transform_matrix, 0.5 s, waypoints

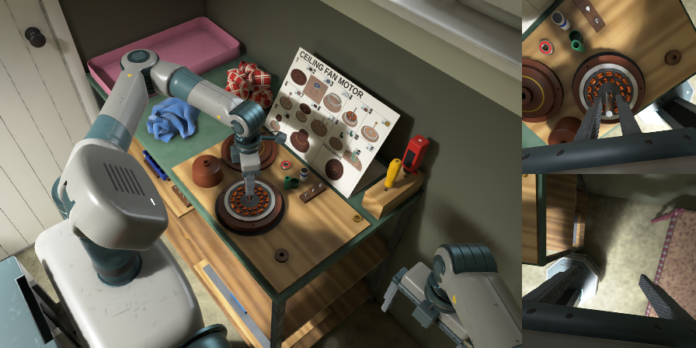R 448 -336 245, 0 0 -100, 0 -100 0, 128. L 475 234 110, 0 0 -100, -50 -87 0, 30. Base. Camera 28 -390 1075, 40 51 -76, 79 -62 0
right matrix: 1.000 -0.002 -0.001 0.448 -0.002 -1.000 0.002 -0.336 -0.001 -0.002 -1.000 0.245; gripper: 0.128
left matrix: 0.869 -0.495 -0.002 0.475 -0.495 -0.869 -0.001 0.234 -0.001 0.002 -1.000 0.110; gripper: 0.030
base: 0.000 0.000 0.000

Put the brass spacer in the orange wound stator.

right matrix: 1.000 -0.002 0.000 0.448 -0.002 -1.000 0.001 -0.337 0.000 -0.001 -1.000 0.245
left matrix: 0.869 -0.495 -0.002 0.625 -0.495 -0.869 -0.001 0.111 -0.001 0.002 -1.000 0.081; gripper: 0.035
